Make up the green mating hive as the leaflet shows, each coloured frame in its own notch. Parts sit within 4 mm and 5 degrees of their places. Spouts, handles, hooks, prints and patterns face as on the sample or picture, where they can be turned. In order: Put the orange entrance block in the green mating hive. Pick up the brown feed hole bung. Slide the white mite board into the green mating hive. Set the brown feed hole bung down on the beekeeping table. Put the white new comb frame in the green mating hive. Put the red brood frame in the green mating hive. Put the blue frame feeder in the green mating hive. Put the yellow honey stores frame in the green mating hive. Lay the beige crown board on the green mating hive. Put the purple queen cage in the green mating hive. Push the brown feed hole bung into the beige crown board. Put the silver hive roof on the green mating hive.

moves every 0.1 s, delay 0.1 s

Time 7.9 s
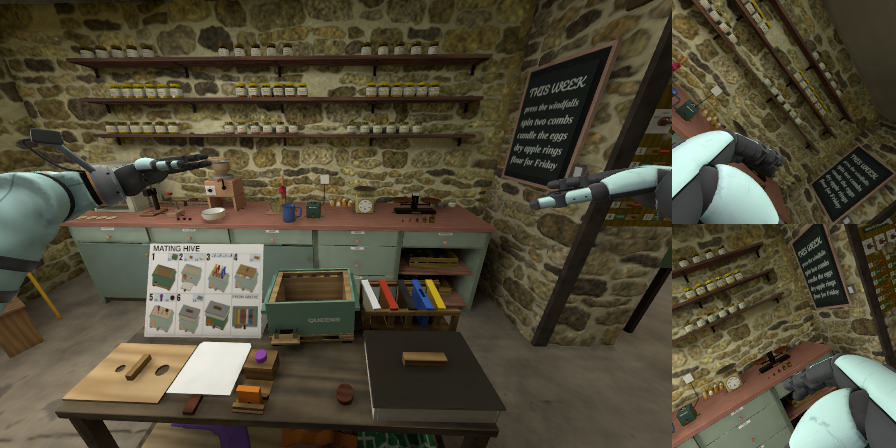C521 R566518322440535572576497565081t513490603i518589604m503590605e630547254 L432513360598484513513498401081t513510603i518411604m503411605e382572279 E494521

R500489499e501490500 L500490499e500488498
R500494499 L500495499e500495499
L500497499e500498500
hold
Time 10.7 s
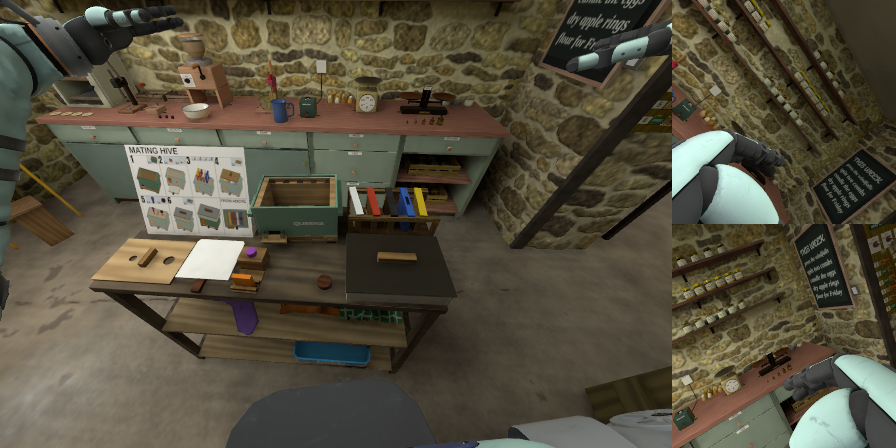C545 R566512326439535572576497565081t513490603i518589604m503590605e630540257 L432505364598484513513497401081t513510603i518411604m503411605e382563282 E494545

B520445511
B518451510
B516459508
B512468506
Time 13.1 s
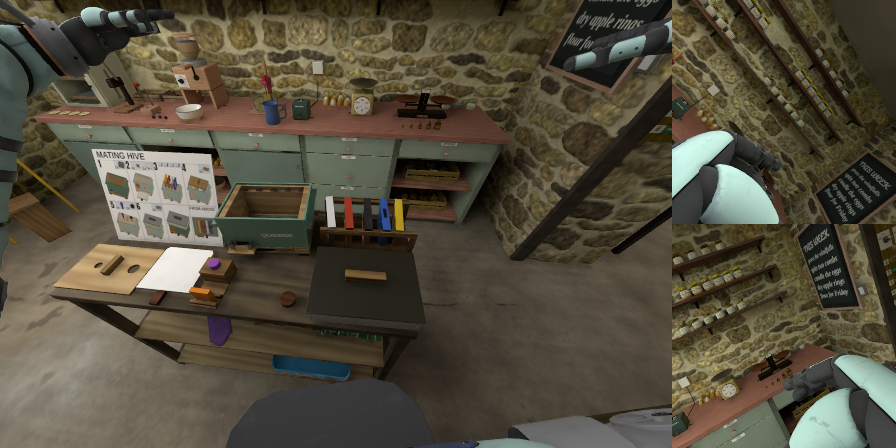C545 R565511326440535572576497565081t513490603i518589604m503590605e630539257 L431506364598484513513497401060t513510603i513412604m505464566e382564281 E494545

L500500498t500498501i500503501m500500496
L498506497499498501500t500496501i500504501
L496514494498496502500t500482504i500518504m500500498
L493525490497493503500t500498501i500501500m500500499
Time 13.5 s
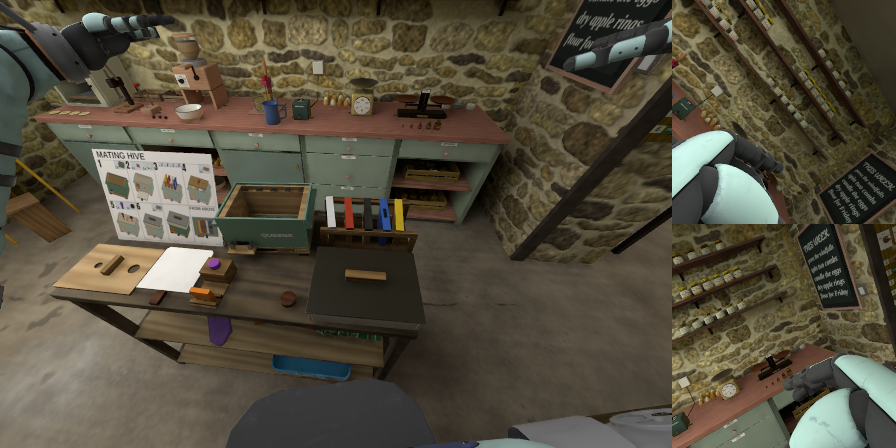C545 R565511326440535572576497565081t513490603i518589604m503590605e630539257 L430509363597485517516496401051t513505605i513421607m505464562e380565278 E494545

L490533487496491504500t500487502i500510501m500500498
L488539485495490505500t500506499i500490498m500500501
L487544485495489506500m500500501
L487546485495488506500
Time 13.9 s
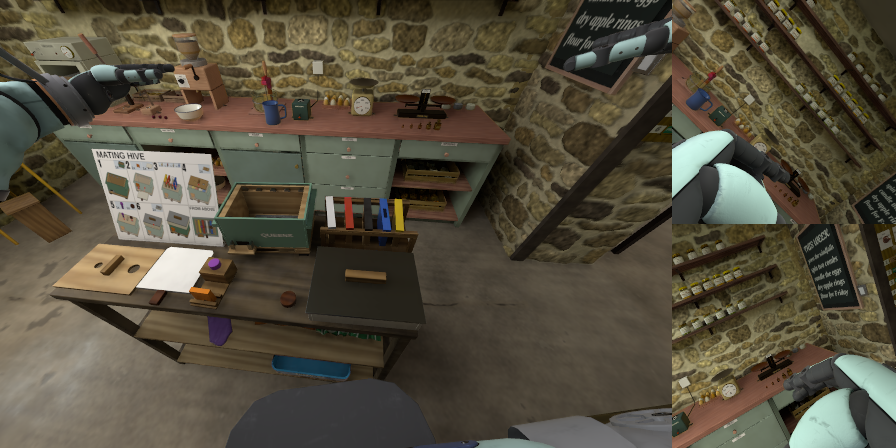C545 R565511326440535571576497565081t513490603i518589604m503590605e630540257 L426525358595492531530491405044t513501606i513424607m505464562e374568267 E494545

L488546485494488506500e488508465
L489545486494489506500e492511469
L489545486494488507500e496514472
L489545486494488507500
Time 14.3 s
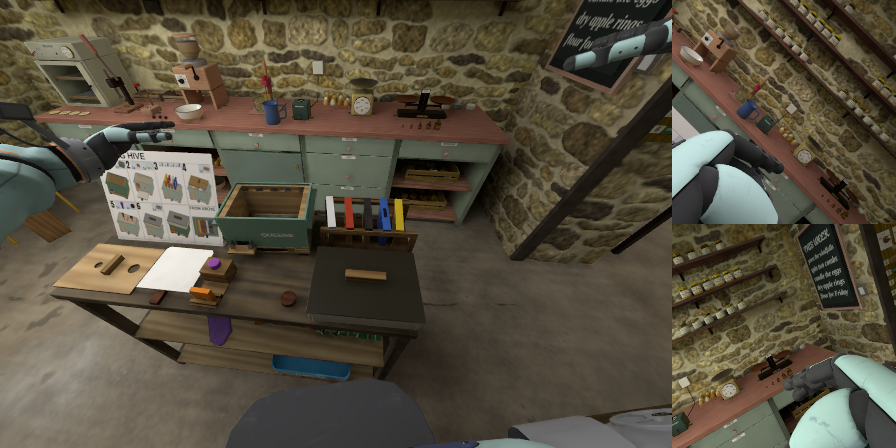C545 R565511326440535572576497565081t513490603i518589604m503590605e630539257 L420549352586506550551486415054t513506605i513416605m505464562e368574249 E494545

L489545486495488506500
L488546485495488506500
L488545486494488506500
L489545486494488506500
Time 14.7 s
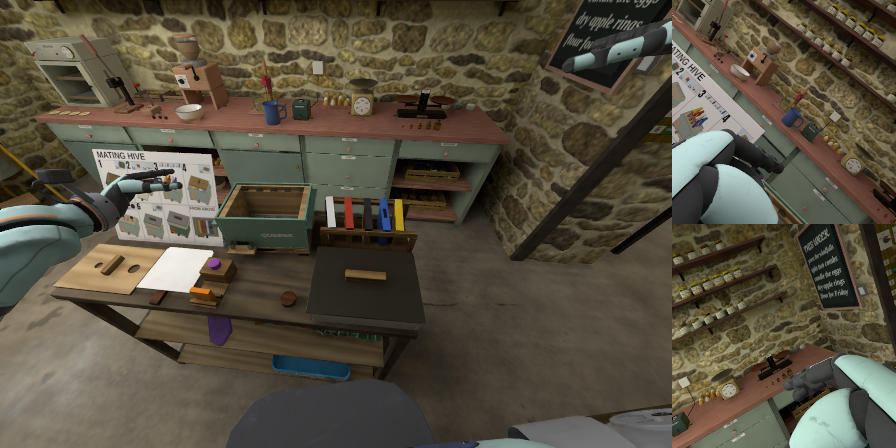C545 R565511326440535572576497565081t513490603i518589604m503590605e630540258 L414570347574518564567485427054t513506604i513416605m505464562e370586238 E494545

L489546486494488506500
L489546487494488506500
L489545487494488506500
L489545487494488506500
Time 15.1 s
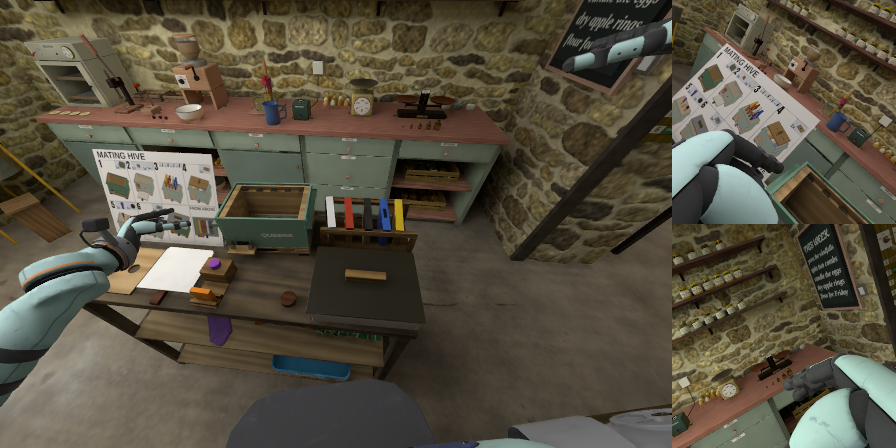C545 R565511326440535572576497565081t513490603i518589604m503590605e630540258 L409589342561529574579486440054t513506604i513416605m505464562e376596231 E494545

L489546487494488506500e523526482
L489546487494487506500e524524482
L489546487494487506500e526523483
L489546487494488506500e527522485
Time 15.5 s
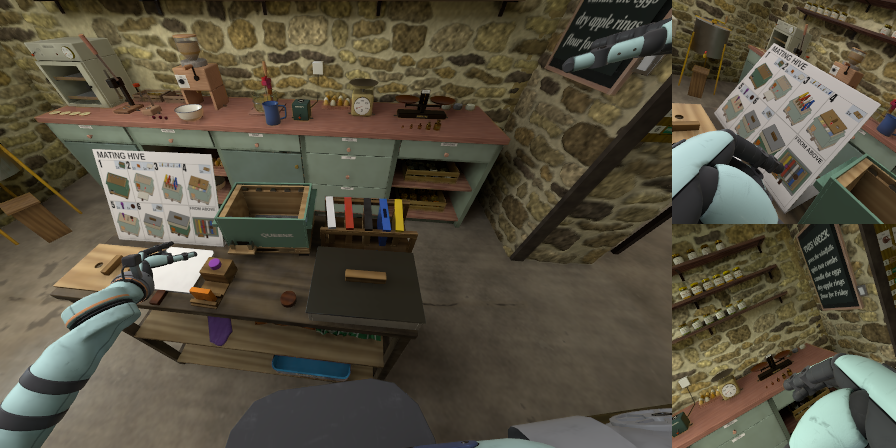C545 R565511326440535572576497565081t513490603i518589604m503590605e630540258 L403613336541542581591489460054t513506604i513416605m505464562e389611221 E494545

L489546487494488506500e528521486
L489546487495488506500e529519489
L489545488495488505500e529516491
L490542489495488505500e527513495
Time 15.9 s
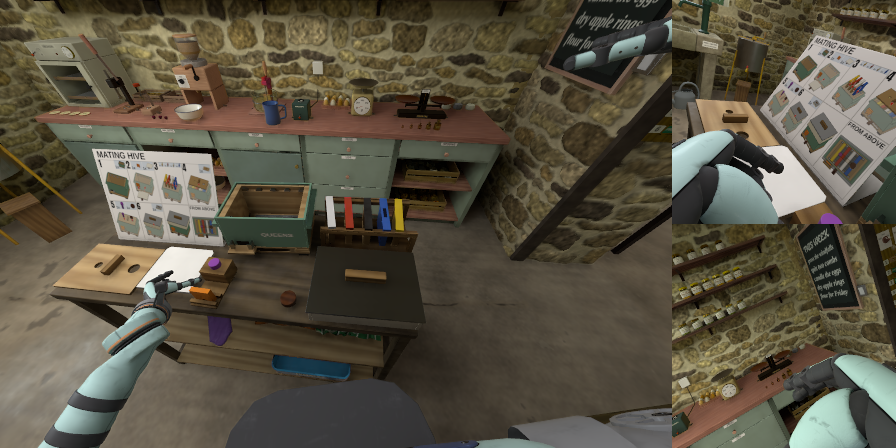C545 R565511326440535572576497565081t513490603i518589604m503590605e630539258 L397634330522551583597495478054t513506604i513416605m505464562e401619215 E494545

L491537490495490505500e523511498
L493528492496492504500e517508499
L495519495497494502500e512506500
L497509498
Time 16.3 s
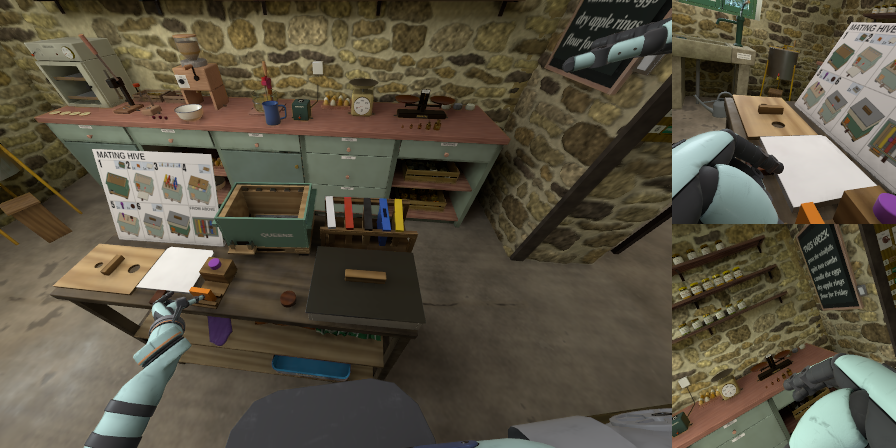C545 R565511326440535572576497565081t513490603i518589604m503590605e630539258 L394648326508557582600500490054t513506604i513416605m505464562e409622215 E494545

hold
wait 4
L499498500
hold
hold
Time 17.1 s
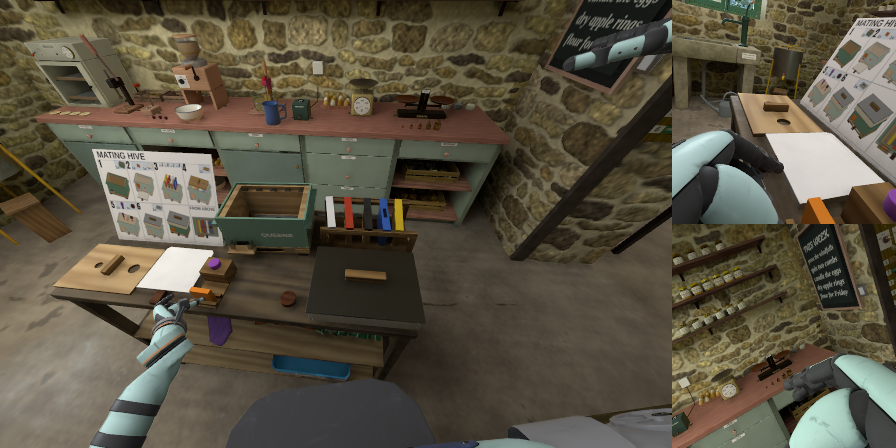C545 R565511326440535572576497565081t513490603i518589604m503590605e630539258 L393649326508557582600499491054t513506604i513416605m505464562e409622215 E494545

hold
L500501503
L500505508500501501500
L501510514500502501500
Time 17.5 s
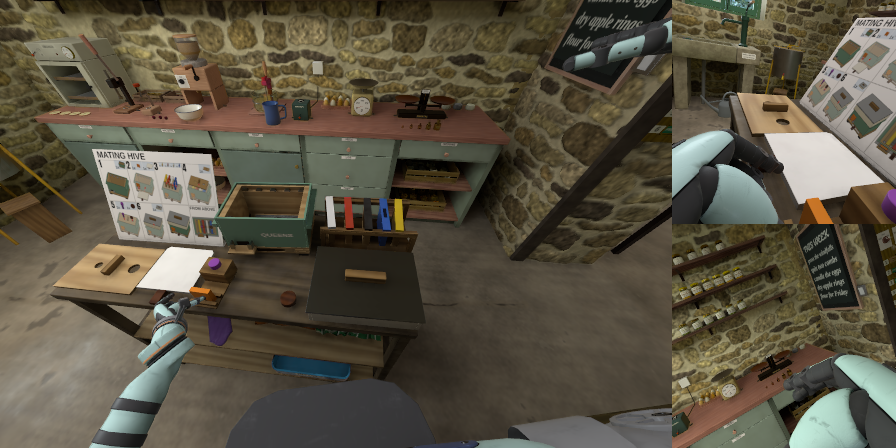C545 R565511326440535572576497565081t513490603i518589604m503590605e630539258 L393650328508557582600500490054t513506604i513416605m505464562e409623217 E494545

L502514519500503500500
L501516518500503500500
L500515514500502500500
L500512507e499500509
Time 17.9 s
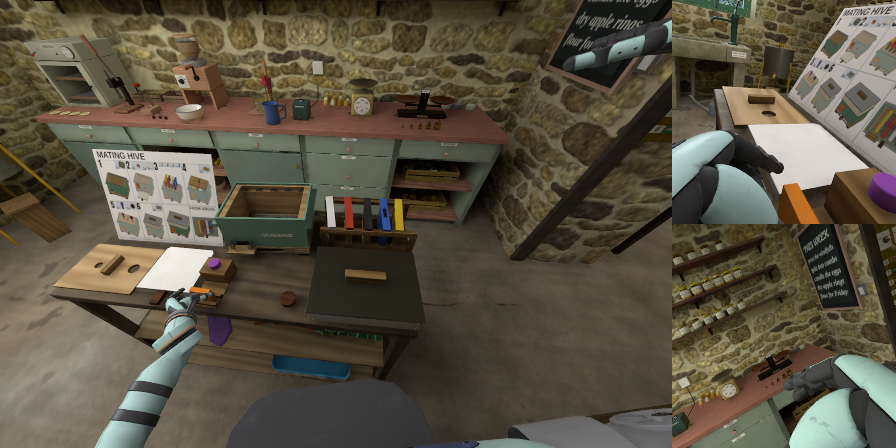C545 R565511326440535572576497565081t513490603i518589604m503590605e630539258 L394656335511557581599501487054t513506604i513416605m505464562e410624222 E494545

L500508501
L500504499
hold
hold
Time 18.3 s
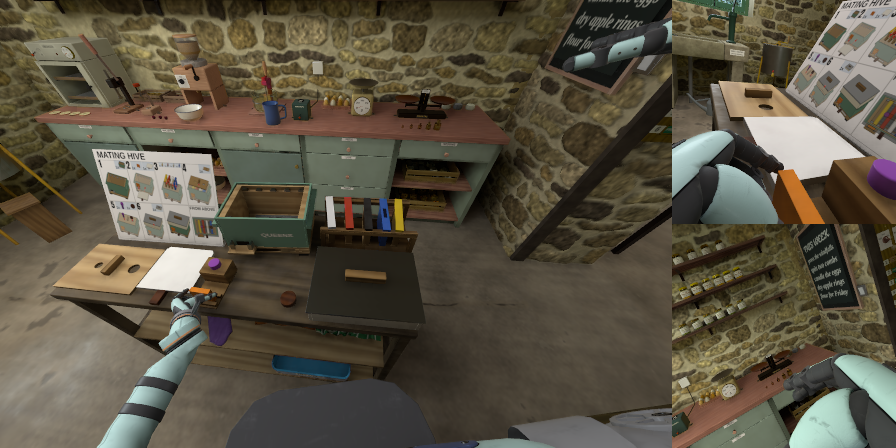C545 R565511326440535572576497565081t513490603i518589604m503590605e630539258 L394660336511557581599500486054t513506604i513416605m505464562e410624225 E494545

hold
Lt500497500i500501500
Lt500495500i500504500
hold
Lt500496500i500504500
Lt500496500i500504500
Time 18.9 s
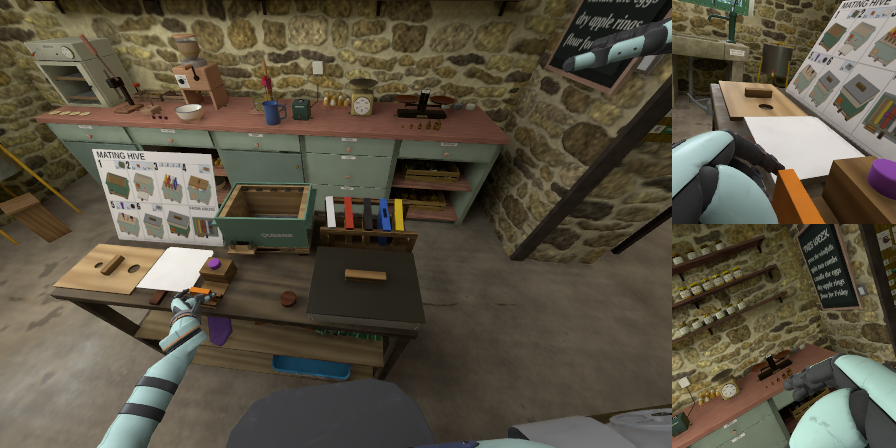C545 R565511326440535572576497565081t513490603i518589604m503590605e630539258 L394660336511557581599500486046t513501605i513421606m505464562e410624225 E494545

Lt500496500i500504500
Lt500496500i500504500
Lt500496500i500504500
Lt500496500i499500500
Lt500494500i500506500m500500499
Lt500486500i500515500m500500497
Lt501480499i502522499
Lm500500497
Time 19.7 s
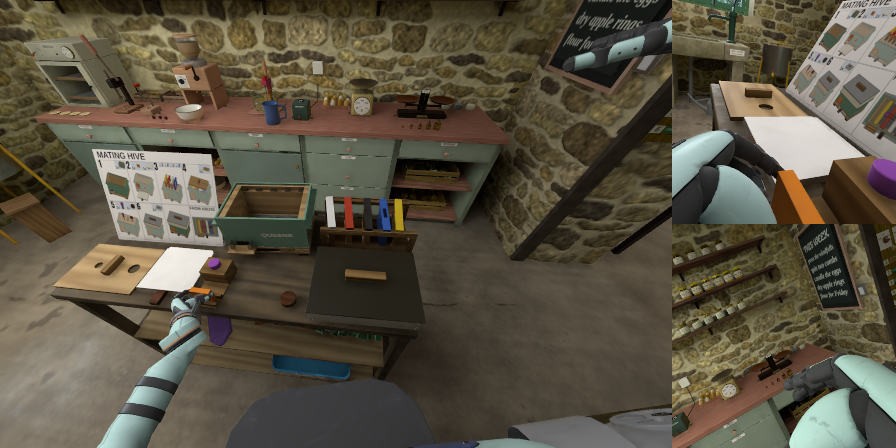C545 R565511326440535572576497565081t513490603i518589604m503590605e630539258 L394660336511557581599500486039t513496605i513426606m505464560e410624225 E494545

Lt501478498i501521498m500500497
hold
Lm500500497
hold
L499498499
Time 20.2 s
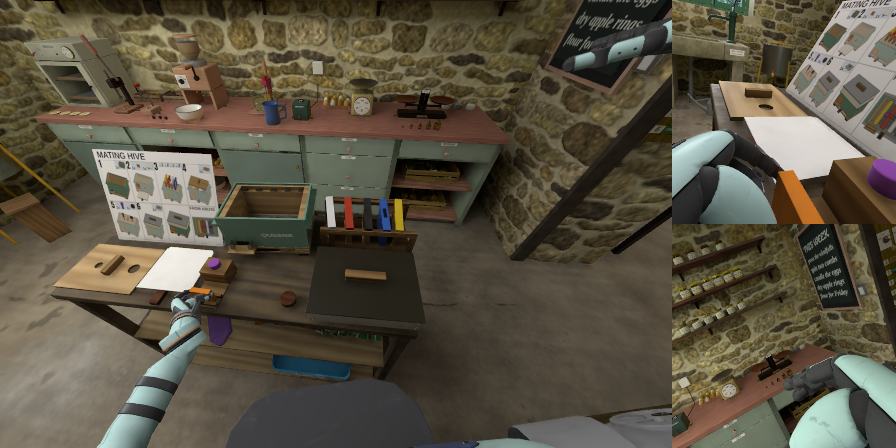C545 R565511326440535572576497565081t513490603i518589604m503590605e630539258 L394660336511557581599500486038t513495605i512426606m505463556e410624225 E494545

L499493499i502521498m500500498
L500485500
L501474501
L502465503m500499498e493497501
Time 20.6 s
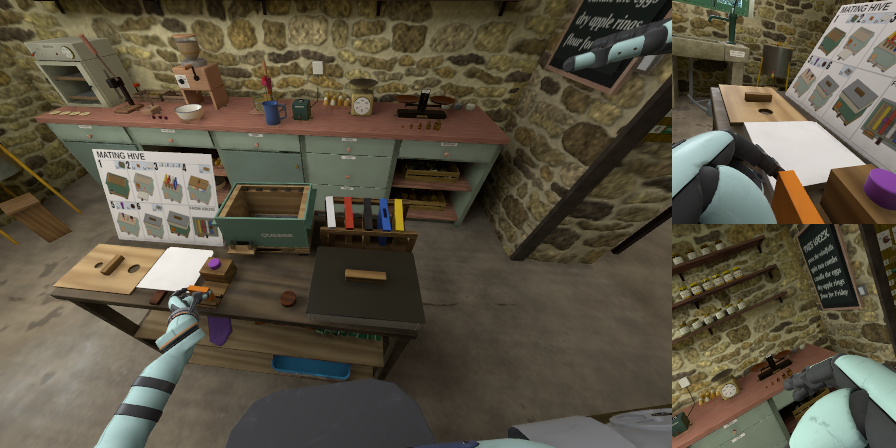C545 R565511326440535572576497565081t513490603i518589604m503590605e630539258 L394653336511557581599500486038t512495605i513426606m506463554e409624224 E494545

L506464510501499501500e497499510
L511468518501498502500
L516477528502497502500
L521486536503496502500
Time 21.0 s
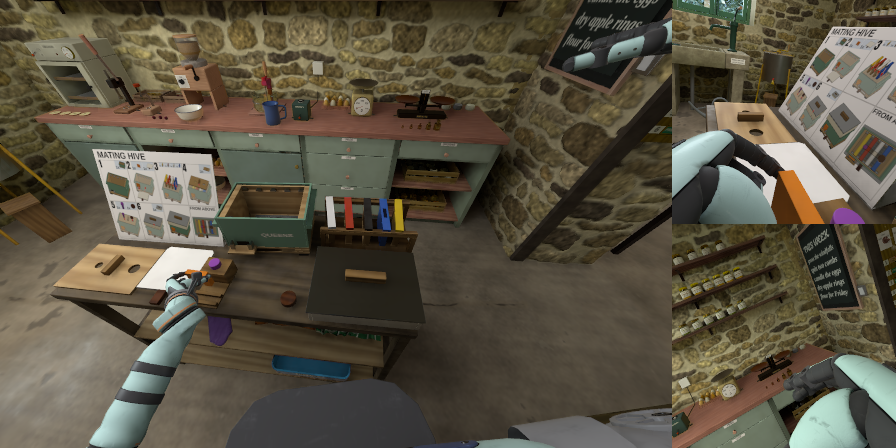C545 R565511326440535572576497565081t513490603i518589604m503590605e630540258 L399640345508556582599503489039t512495605i513426606m506462553e412625233 E494545

L524492540503496503500e523503542
L525494540503496503500e521499543
L524494540503496502500e523495543
L523495538502496502500e523492542
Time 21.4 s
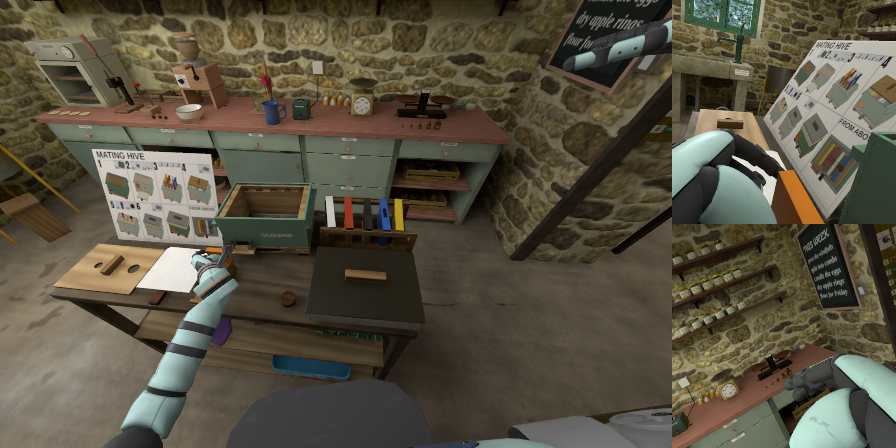C545 R565511326440535572576497565081t513490603i518589604m503590605e630539257 L409637363500553585600507496039t512495605i513426606m506462553e422624251 E494545

L518498533502497502500
L512501528
L506502520501499500500
L500502512
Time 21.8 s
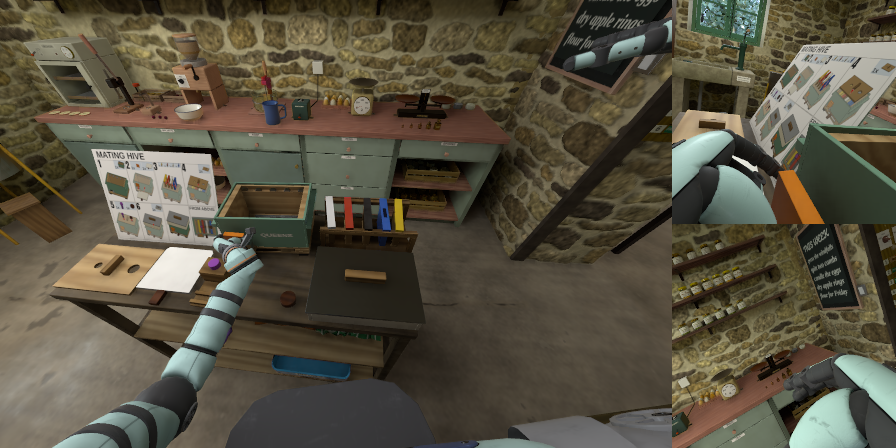C545 R565511326440535572576497565081t513490603i518589604m503590605e630539257 L415638376496551586600509499039t512495605i513426606m506462553e428620265 E494545

L499501505500500500500
hold
hold
hold
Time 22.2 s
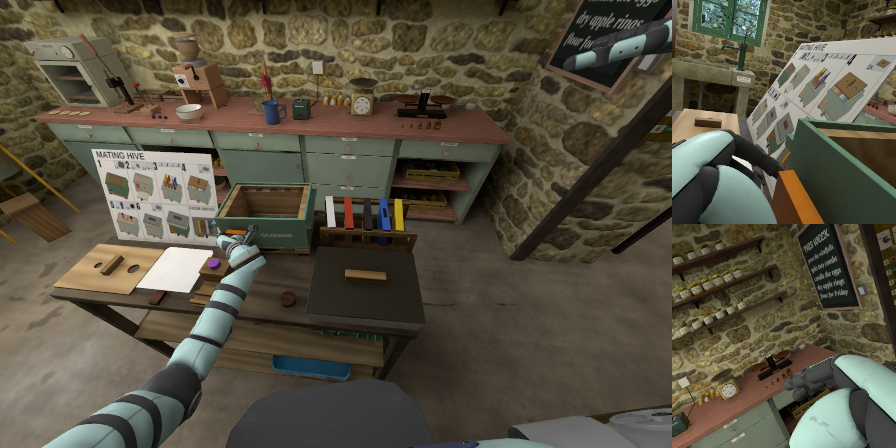C545 R565511326440535572576497565081t513490603i518589604m503590605e630539257 L415639377496551586600509499039t512495605i513426606m506462553e429619267 E494545

hold
hold
L497498502500501499500
L496498505
L497499503
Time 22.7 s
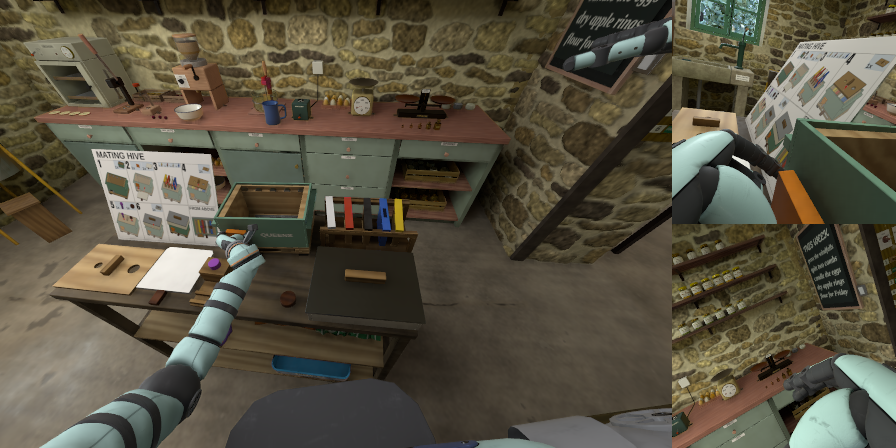C545 R565511326440535572576497565081t513490603i518589604m503590605e630539257 L415639378497551586600509499039t512495605i513426606m506462553e428619267 E494545

L499501501500500499500
L500502500
L500502499
L501501499
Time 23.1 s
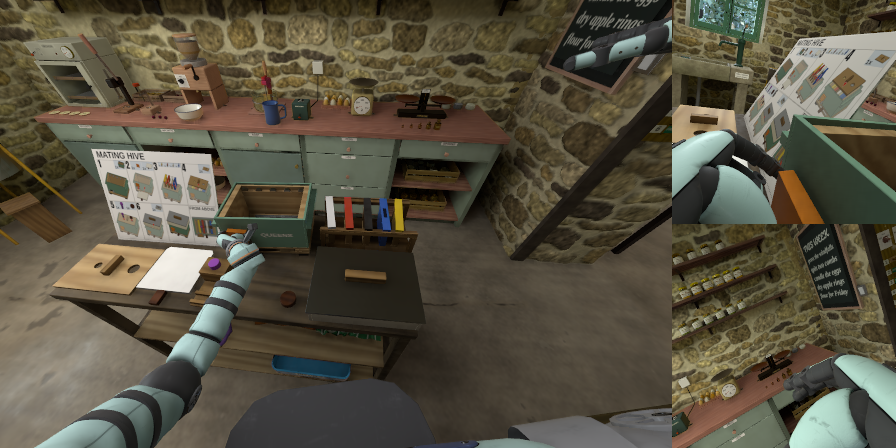C545 R565511326440535572576497565081t513490603i518589604m503590605e630539257 L415640379497551586600508499039t512495605i513426606m506462553e428618269 E494545

L502500499
L500501499500500497500
L497501499500501495500
L496501499500501494500
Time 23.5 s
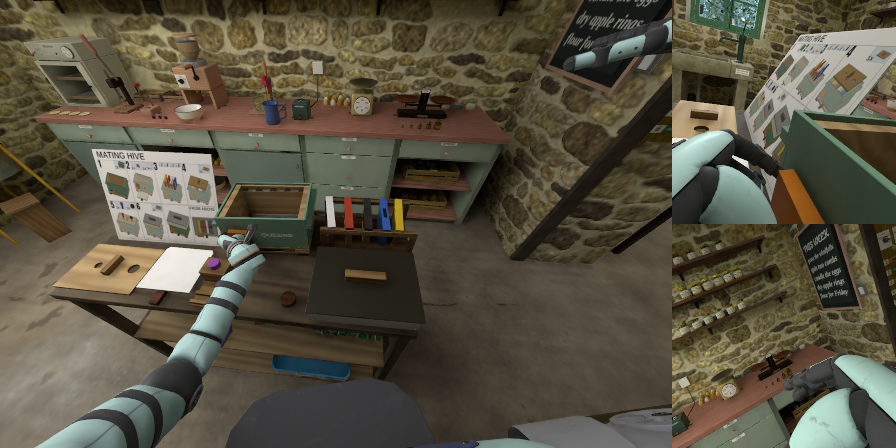C545 R565511326440535572576497565081t513490603i518589604m503590605e630539257 L415641380500551586600504498038t513495605i513426606m506462553e428618269 E494545

L496502499500500495500
hold
hold
hold
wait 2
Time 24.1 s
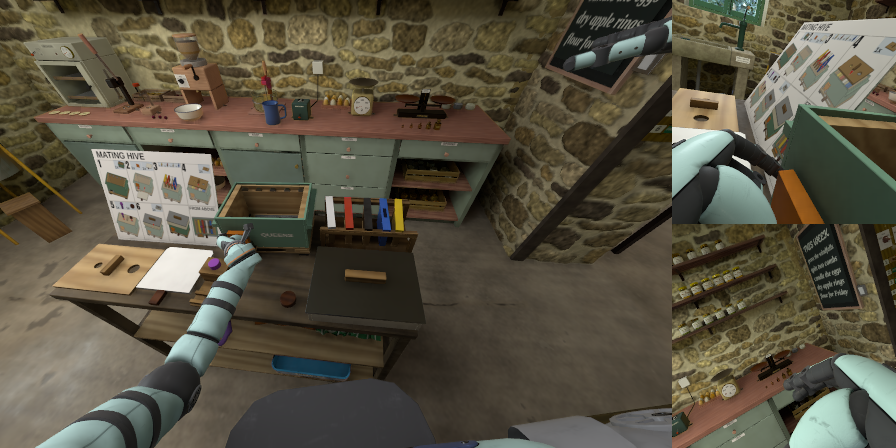C545 R565511326440535572576497565081t513490603i518589604m503590605e630539257 L414642380502551586600500498038t512495605i513426606m506462553e428618268 E494545

L499499498
hold
L499498498t502480498
L499498498
hold
L499499499
L499503499499500500500
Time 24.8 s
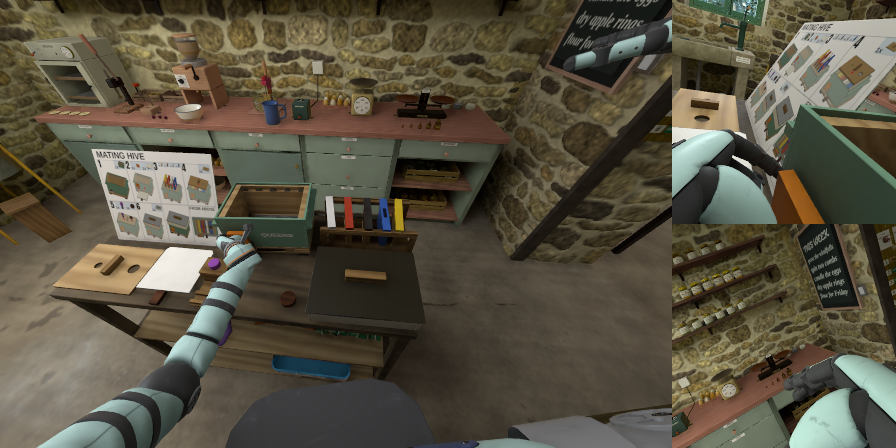C545 R565511326440535572576497565081t513490603i518589604m503590605e630539257 L414642379502551586600500498038t513495605i513426606m506462553e428618268 E494545

L499508499498500500500
L499510499498500500500
L499509499498500500500
L499504499
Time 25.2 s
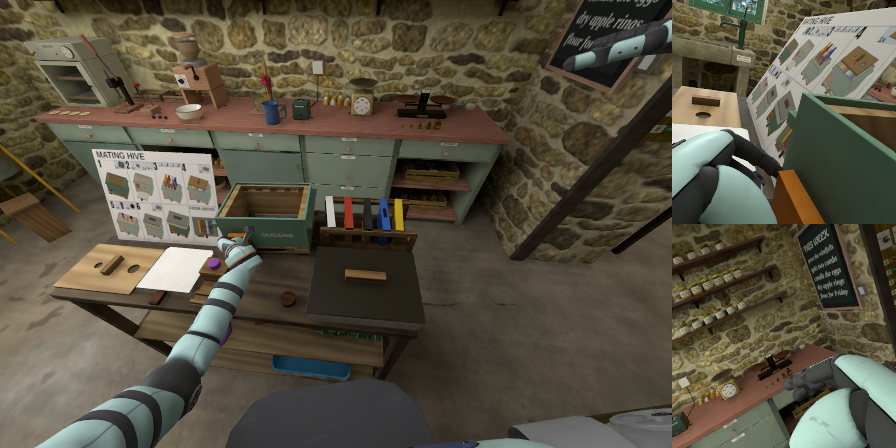C545 R565511326440535572576497565081t513490603i518589604m503590605e630539257 L414646379502554584600500498038t513495605i513426606m506462553e428618269 E494545

hold
hold
L499499498t501489500i500511500
Lt499500500i500501500
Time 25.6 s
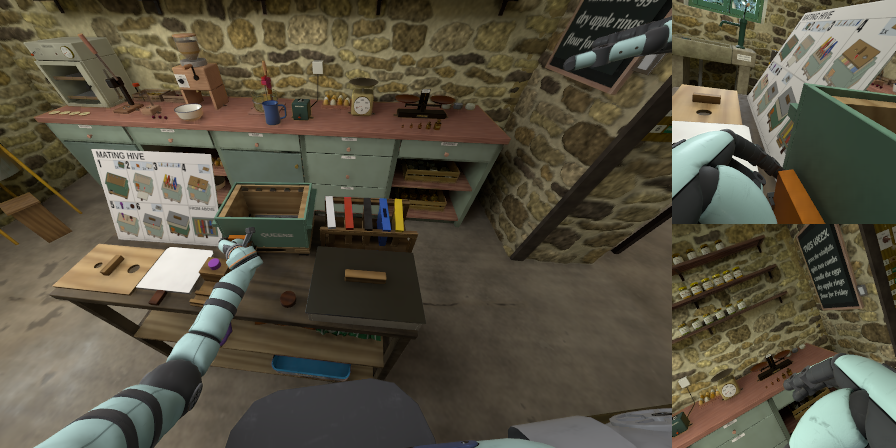C545 R565511326440535572576497565081t513490603i518589604m503590605e630539257 L414647379502554584600500498038t513495605i513426606m506462553e428618269 E494545

Lt500501500i500499500
L498499499t500501500i500498500
Lt500501500i500498500
Lt500502500i500498500
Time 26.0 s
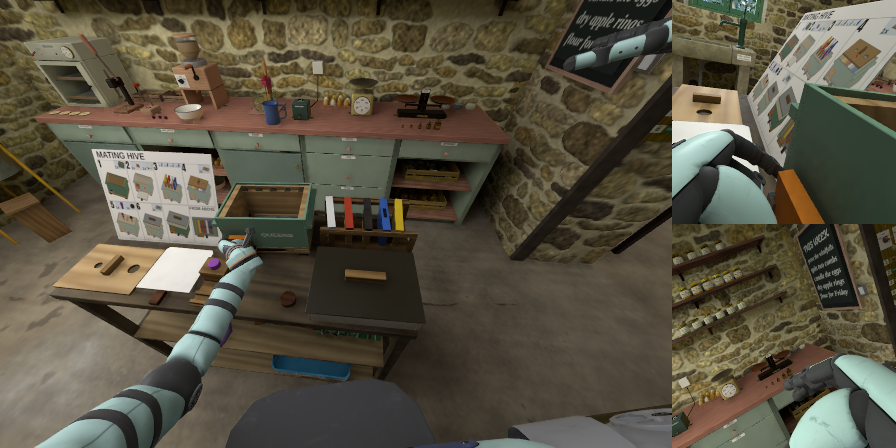C545 R565511326440535572576497565081t513490603i518589604m503590605e630539257 L414647379502554584600500498042t513498605i513424606m506462553e428618269 E494545

Lt500508500i500493500m500501504
Lt500507500m500500505
Lm500500505
Lm500500505
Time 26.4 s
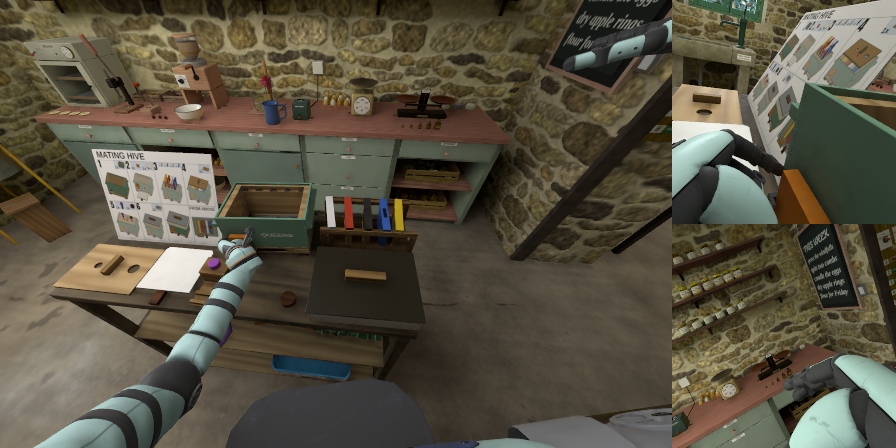C545 R565511326440535572576497565081t513490603i518589604m503590605e630539257 L414647379502554584600500498053t513505605i513416605m506463556e428618269 E494545

Lm500500504
Lm500500504
L499496495e496501497
L499493489
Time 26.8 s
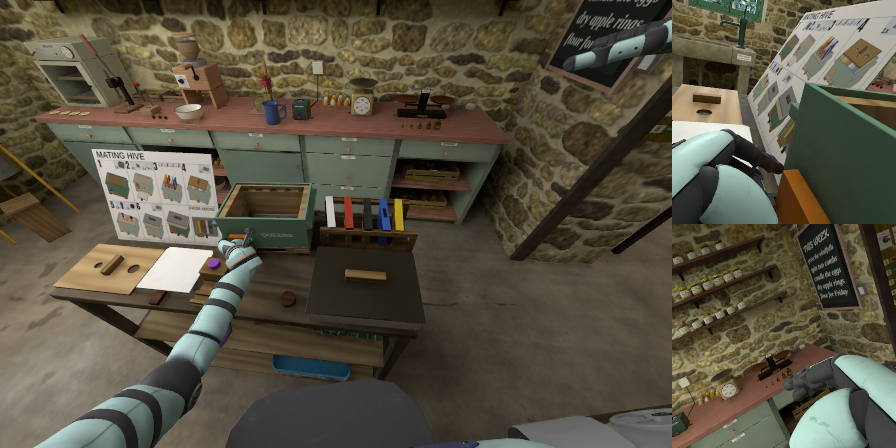C545 R565511326440535572576497565081t513490603i518589604m503590605e630539257 L414647379502554584600500498053t513505605i513416605m505463562e427618268 E494545

L499489481
L499485473
L498484472
L498487478
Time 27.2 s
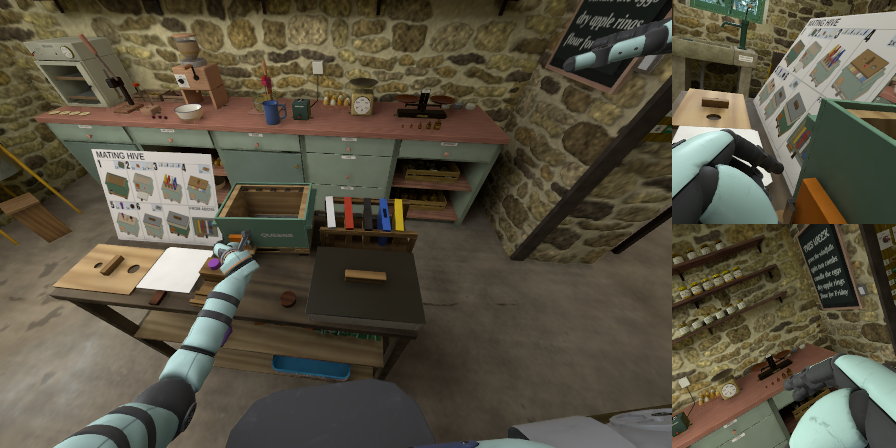C545 R565511326440535572576497565081t513490603i518589604m503590605e630539257 L414642370502554584600500498053t513505605i513416605m505463562e427623258 E494545

L499493487
L499497495
hold
hold
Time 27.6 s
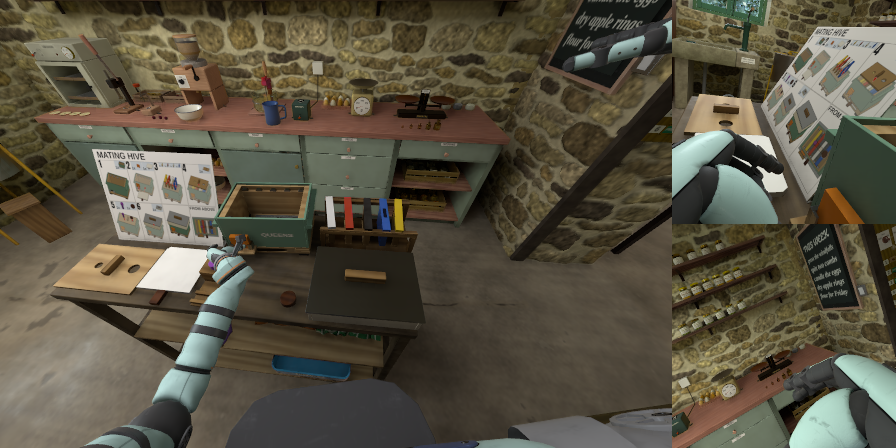C545 R565511326440535572576497565081t513490603i518589604m503590605e630539258 L413640366502554584600500498053t513505605i513416605m505463562e427624255 E494545

hold
hold
hold
Ri499500500m500494500
Ri497500500m500472495
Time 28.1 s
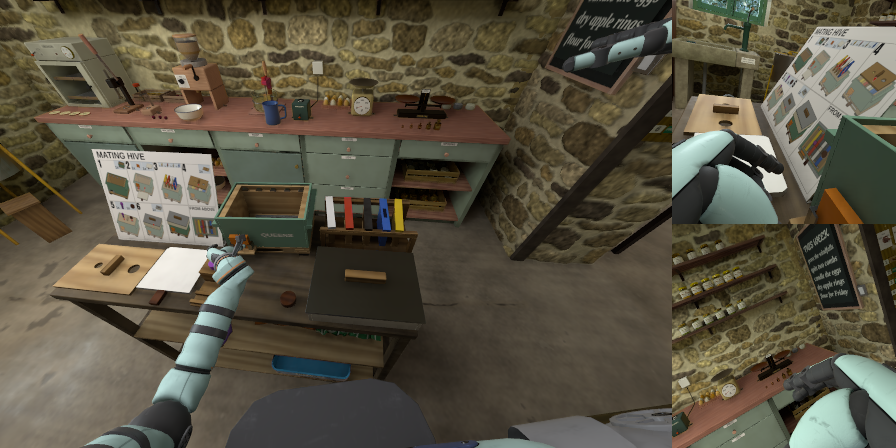C545 R565511326440535572576497565081t513490603i518589604m503589605e630539257 L413640366502554584600500498053t513505605i513416605m505463562e427624255 E494545

Ri496500500m501453477
Ri496500500m502457464
Rm503476467
Rm501492481
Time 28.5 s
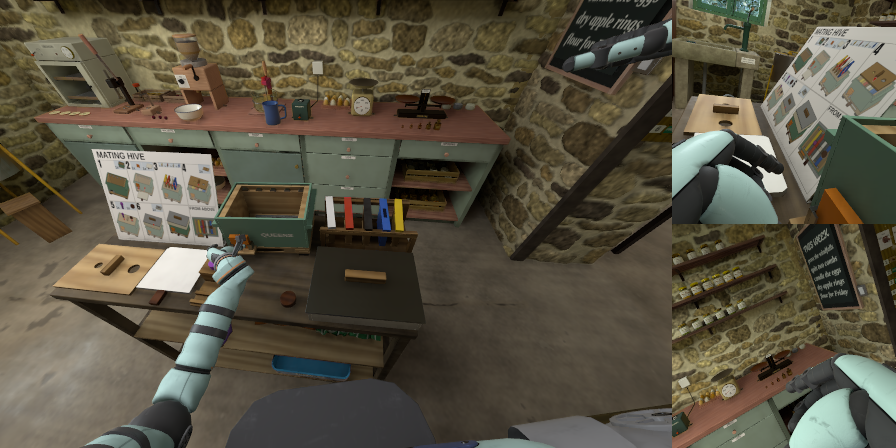C545 R565511326440535572576497565063t513490603i514588604m505540578e630539257 L413640366502554584600500498053t513505605i513416605m505463562e427624255 E494545

hold
Rm500499495
L499498498
L499493495e497500497
